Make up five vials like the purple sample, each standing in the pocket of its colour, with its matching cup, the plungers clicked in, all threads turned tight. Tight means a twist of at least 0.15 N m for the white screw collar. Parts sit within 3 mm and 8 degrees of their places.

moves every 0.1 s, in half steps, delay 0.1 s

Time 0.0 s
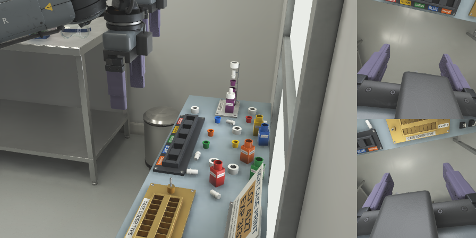C527 R477574417500600500476500403094e402539371 L482570499500600500476500403094e441472553

hold
R497500492500500497500 L496502499
R494500478498500493500 L489506495
R487502449497500486500 L476512488500498497500
R481500424494500478500 L461518483500496497500
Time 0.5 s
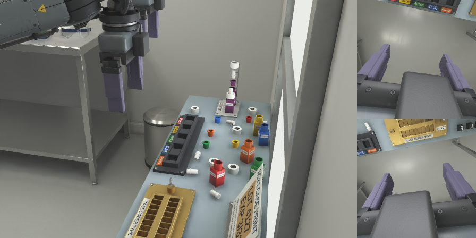C527 R476574411506600499476500403094e398540365 L479571498501600500477500403094e441472553

R475500407492500476500 L450524477500496497500
R476500400495500479500 L448524476498496496500
R476500400495500482500 L448524476498496496500
R475500399495500485500 L447524477498496496500
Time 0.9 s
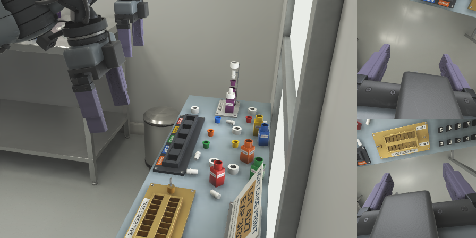C527 R471574392521598495476500403094e388542349 L470576494503600500480500402094e439473554

R475500396495500487500 L448524476
R475502399497500489500 L449524479500498497500
R475502399497500492500 L448526476498496496500
R473500400497500494500 L447526477498496496500
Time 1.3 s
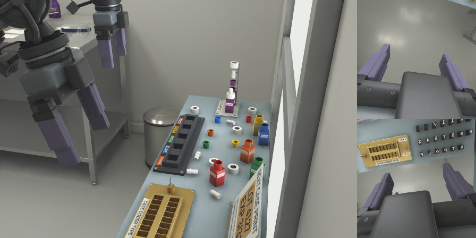C527 R465574370531595493477500403094e371541337 L458581488506600499482500402094e438476554

R476500400498500496500 L449524479498496496500
R478500399 L451522479498496496500
R476502400499502499500 L461518483500498497500
R478500404 L476512488
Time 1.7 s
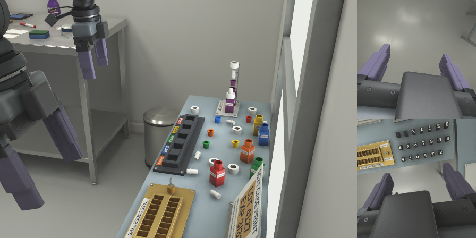C527 R459574344533594492477500403094e353541354 L446587483509600499485500401094e437482553

R480500423 L487506493
R487502449
R494502472 L499500499500498500500
hold
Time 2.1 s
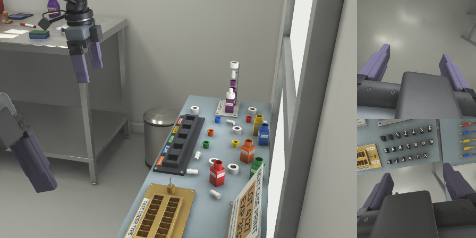C527 R456574332533594492476500403094e355541368 L444588482510600499485500401094e437483552

hold
hold
hold
B500501499
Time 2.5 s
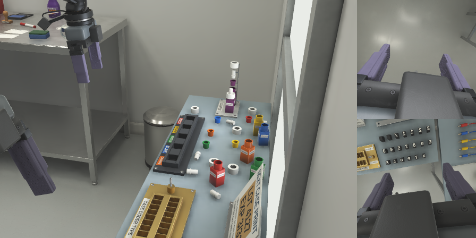C527 R456574331533594492476500403094e355541368 L444588482510600499486500401094e437483552

B503508493
B508521482
B514534470
L503498506 B518544461
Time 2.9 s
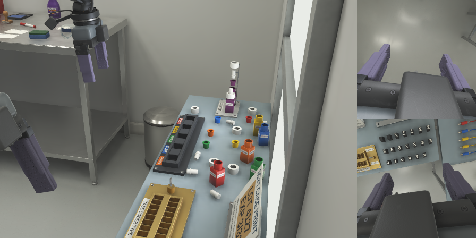C527 R456574335533594490471500404094e358541377 L452588486509600498481500402094e449483556

B521551455
B522554452
B522553453
B520547457
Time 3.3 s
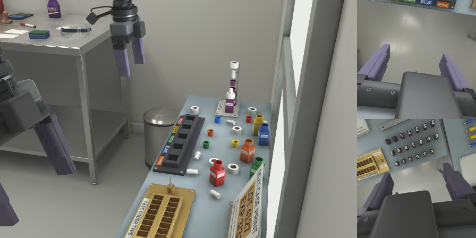C527 R459574345531594485458500409094e367541401 L477588495509600497467500406094e483483565

B517539464
B512529474
B506516486
hold
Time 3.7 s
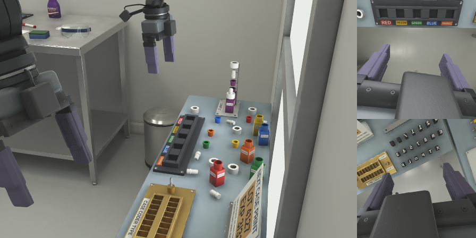C527 R461574350530594483451500413094e374541412 L491588498509600496460500409094e502483567

hold
hold
hold
hold
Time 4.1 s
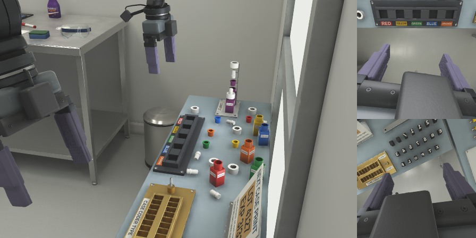C527 R461574350530594483450500413094e374541413 L491588498509600496459500409094e503483567

hold
R500504500 L500504500
R500516500e500516500 L500516500e500516500
R500530500e500532500 L500530500e500530500
R500534500e499538497 L500534500e500536500
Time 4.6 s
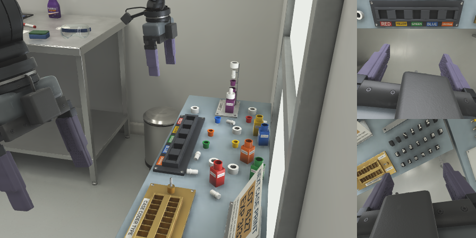C527 R461577350530594483450500413094e374543413 L491591498509600496459500409094e503484567

R500524500e499528497 L500524500e500526500
R500510500 L500510500
hold
hold
